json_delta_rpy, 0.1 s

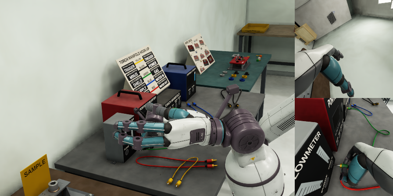R 847 -355 36, 51 12 -85, -38 -86 -35, 2, tips 24 42 133, 27 72 135, 9 56 79. L 693 376 548, 95 -31 10, -31 -95 -2, 119, tips 21 14 152, 30 -130 154, 6 -130 154. Base. Camera 527 1096 881, 18 -92 -36, -98 -17 -4

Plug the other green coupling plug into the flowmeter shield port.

{"right": {"position": {"x": 2.0, "y": -1.1, "z": 0.2}, "grip": 0.00}}
